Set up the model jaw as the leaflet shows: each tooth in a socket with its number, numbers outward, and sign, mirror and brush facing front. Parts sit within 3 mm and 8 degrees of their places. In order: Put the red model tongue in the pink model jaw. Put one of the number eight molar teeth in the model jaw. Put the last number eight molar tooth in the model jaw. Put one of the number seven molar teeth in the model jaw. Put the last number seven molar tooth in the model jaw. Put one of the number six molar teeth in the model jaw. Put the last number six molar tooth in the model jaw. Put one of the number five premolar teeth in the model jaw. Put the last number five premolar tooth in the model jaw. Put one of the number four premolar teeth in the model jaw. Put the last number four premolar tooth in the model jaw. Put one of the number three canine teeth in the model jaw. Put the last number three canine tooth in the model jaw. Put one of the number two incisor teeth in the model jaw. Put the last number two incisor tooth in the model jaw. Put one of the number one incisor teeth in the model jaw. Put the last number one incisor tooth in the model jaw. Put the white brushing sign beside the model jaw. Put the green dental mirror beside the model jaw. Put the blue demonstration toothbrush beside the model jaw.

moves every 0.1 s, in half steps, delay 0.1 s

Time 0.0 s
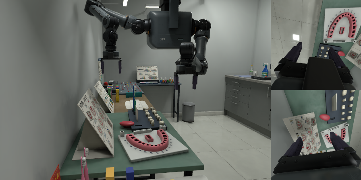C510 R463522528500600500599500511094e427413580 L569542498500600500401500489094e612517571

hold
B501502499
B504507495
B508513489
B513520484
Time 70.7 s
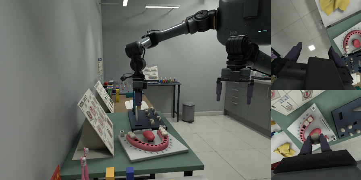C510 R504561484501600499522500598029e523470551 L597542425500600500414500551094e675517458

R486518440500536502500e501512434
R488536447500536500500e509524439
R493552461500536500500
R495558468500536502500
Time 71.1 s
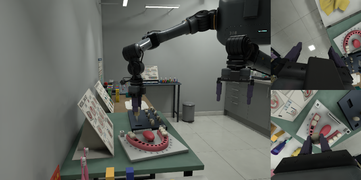C510 R501568472501600500548500588029e525474536 L597542425500600500414500550094e675517458

R497566478500536502500
R496568484498536500500
R498568490498538500500
R499566494500536502500
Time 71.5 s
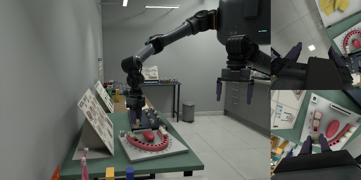C510 R500583468501600499571500570029e530482528 L597542425500600500414500551094e675517458

R499564496500528502500
R500558498498518500500
R500534500498508500500
R500510500500502500500
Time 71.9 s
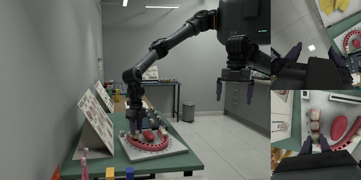C510 R501595468500600499581500558029e534488522 L597542425500600500414500551094e675517458

hold
hold
R500504502
R498510502
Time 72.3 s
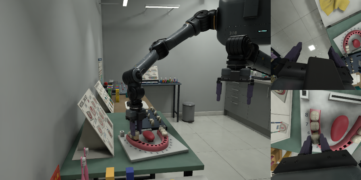C510 R500595468500600499581500558029e535488521 L597542425500600500414500551094e675517458

R500518502
R500526500
R500528500
R500526500
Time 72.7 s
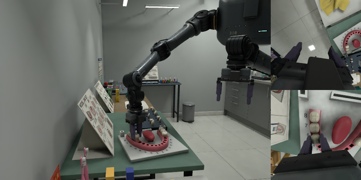C510 R500601468501600499581500558029e537490517 L597542425500600500414500550094e675517458

R498516500
hold
hold
R498502500500500500515
R498502500500500500513
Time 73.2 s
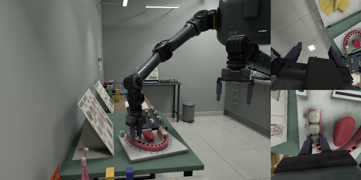C510 R500602468500600499581500558029e539491515 L597542425500600500414500551094e675517458

hold
hold
hold
hold
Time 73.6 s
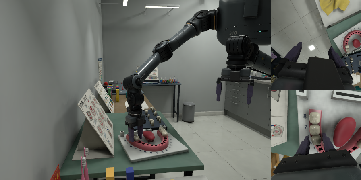C510 R500603468500600499581500558043e539491515 L597542425500600500414500551094e675517458

hold
hold
R500472502500498500500
R500442502500494500500
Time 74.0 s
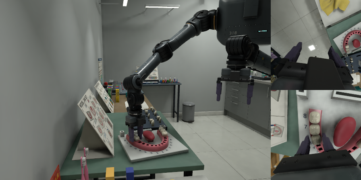C510 R501600468501600499581500559042e537490518 L597542425500600500414500550094e675517458

R499426513500482502500
R505426521500470500495
R511436539500464500500
R512448551500464500500
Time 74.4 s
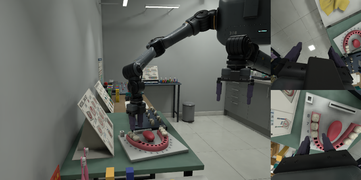C510 R501584473499600499567501574042e529482534 L597542425500600500414500550094e675517458

R513464565502464498500
R514480571502464498500
R517494574500464500500
R517504576500464498500
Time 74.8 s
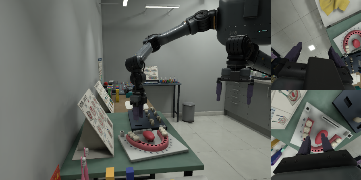C510 R504579488499600500544501590037e525476550 L597542425500600500414500551094e675517458

R517508576500464498500
R515508575500464500500
R515508576500464500500
R515508575500464500500
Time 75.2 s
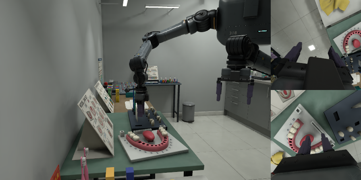C510 R508581505500600500517500599037e525469564 L597542425500600500414500551094e675517458

R517508574500464500500
R517508574500466500500
R515508576500466500500
R515508576500464498500
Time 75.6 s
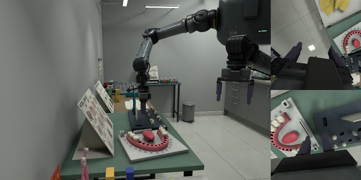C510 R512583522500600500490500599037e526461574 L597542425500600500414500551094e675517458

R515508575500464498500
R517506574500464500500
R517508576500464500500
R515508576500464500500
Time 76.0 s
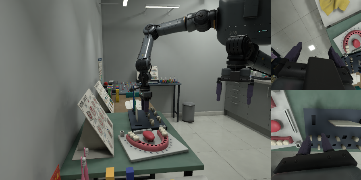C510 R516584539500600500462500592037e528453580 L597542425500600500414500551094e675517458

R515508575500464500500
R517508574500466500500
R515508576498466500500
R515508576498464500500
